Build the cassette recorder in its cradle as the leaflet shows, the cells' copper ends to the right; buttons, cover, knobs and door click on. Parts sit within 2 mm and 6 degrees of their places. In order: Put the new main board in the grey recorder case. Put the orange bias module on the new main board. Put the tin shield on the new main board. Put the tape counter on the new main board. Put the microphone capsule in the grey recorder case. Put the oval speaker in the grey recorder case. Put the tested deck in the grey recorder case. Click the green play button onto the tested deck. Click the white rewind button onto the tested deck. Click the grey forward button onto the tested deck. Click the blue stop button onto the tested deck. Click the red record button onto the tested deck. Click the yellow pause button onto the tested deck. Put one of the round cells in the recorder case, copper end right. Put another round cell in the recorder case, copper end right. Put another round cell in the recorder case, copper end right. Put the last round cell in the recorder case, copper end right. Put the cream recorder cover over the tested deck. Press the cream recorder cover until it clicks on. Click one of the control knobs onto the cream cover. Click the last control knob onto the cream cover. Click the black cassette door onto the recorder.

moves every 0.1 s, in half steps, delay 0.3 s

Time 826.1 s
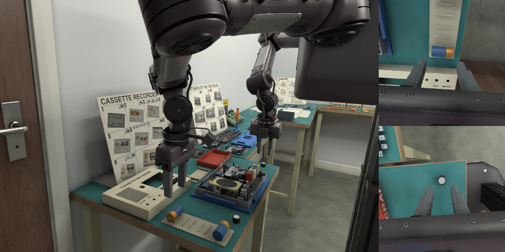C514 R575583489509598515588500452030e586469534 L490580395500600500451500413053e495482328

L500532500
L503522499
L503510499
hold
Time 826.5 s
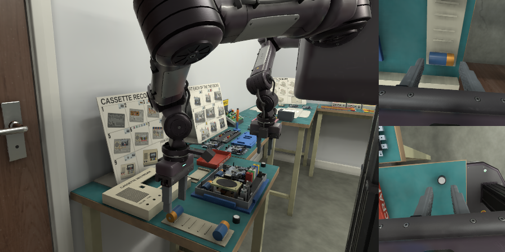C514 R575583489509598515588500452030e586469534 L490590396500600500452500413061e494485331

hold
hold
hold
L502498501
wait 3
L502498501500500500460
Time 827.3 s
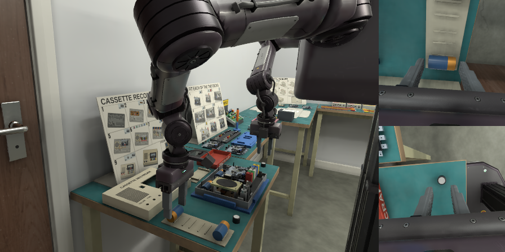C514 R575583489509598515588500452030e586469534 L490592396500600500452500413061e494486331

L503500499500500500460
L503500499500500500460
hold
L502498501500500500460
L502498501500500500460
L501498498500500500490
L501498498499500502490
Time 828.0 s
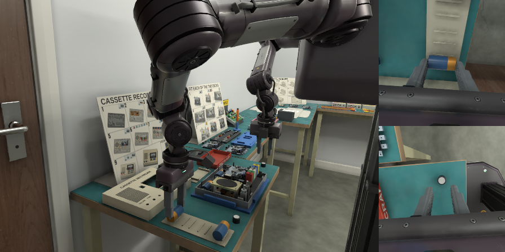C514 R575583489509598515588500452030e586469534 L490592396501600500452500413047e494486331

L503488499501500503490
L503470502
L505454506500516500500
L513446516498546499500
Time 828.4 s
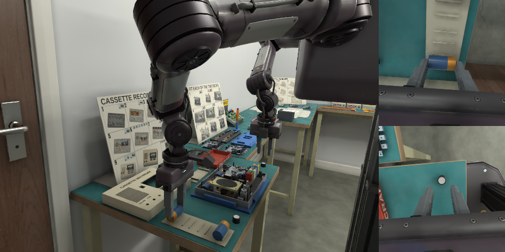C514 R575583489509598515588500452030e586469534 L490591396500600500451500413047e494486331

L521450529498570499500
L527460538500586500500e481484535
L531472543500592500500e478488546
L533480547500592500500e479494556
